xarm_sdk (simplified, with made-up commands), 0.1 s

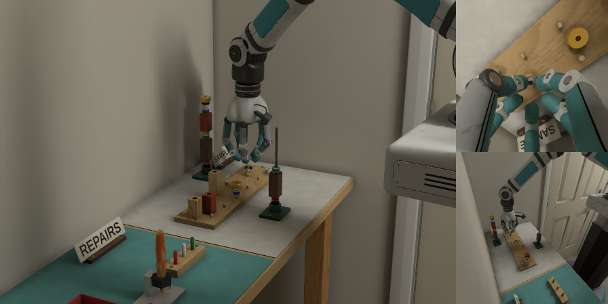R 667 -198 66, 0 0 -100, 100 6 0, 25, tips 0 -21 147, 19 -6 146, 12 16 146, -12 17 147, -20 -7 146. Camera -236 1257 683, 52 -79 -34, -84 -55 0
arm.set_servo_cartesian([667.1, -197.7, 65.8, -180.0, -0.2, 93.2])
arm.set_gripper_position(136)
arm.move_thumb(0.0, -20.9, 147.0)
arm.move_index(19.4, -6.2, 146.2)
arm.move_middle(12.1, 16.3, 146.1)
arm.move_ring(-12.2, 16.9, 146.9)
arm.move_little(-20.1, -6.6, 146.2)

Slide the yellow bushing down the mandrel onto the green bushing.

arm.set_servo_cartesian([667.2, -197.8, 62.3, -180.0, -0.2, 93.2])
arm.set_gripper_position(137)
arm.move_index(19.5, -6.2, 146.1)
arm.move_middle(12.2, 16.4, 146.1)
arm.move_ring(-12.0, 16.6, 146.5)
arm.move_little(-20.2, -6.6, 146.2)
